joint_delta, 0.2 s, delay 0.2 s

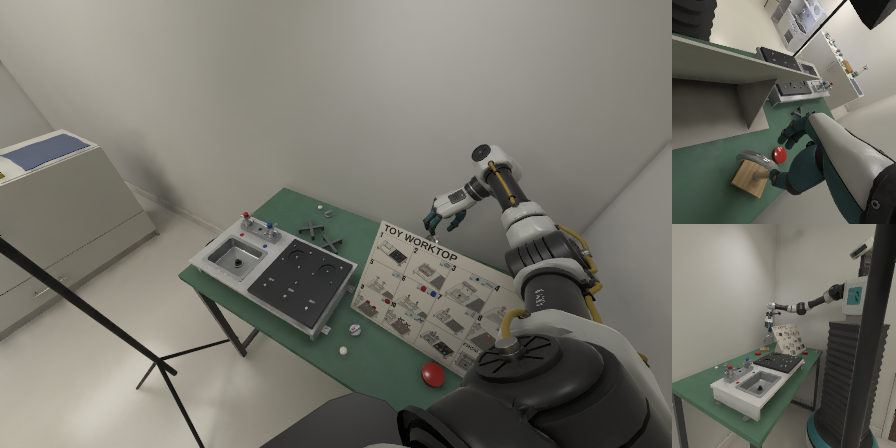R joints 27 61 56 88 -95 -94, 387 -600 1005, 8 -6 -100, 40 92 -2, 40, tips 15 19 124, 24 74 126, 6 74 125, -10 40 66, -22 39 60. Torso joints 462. Base. Head -30 44. Camera 66 -47 1568, 62 -36 -70, -50 -87 0

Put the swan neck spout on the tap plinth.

R501500499499500500501t500499501i500500500m500500500r500500500l501500499 B500500500 E501500
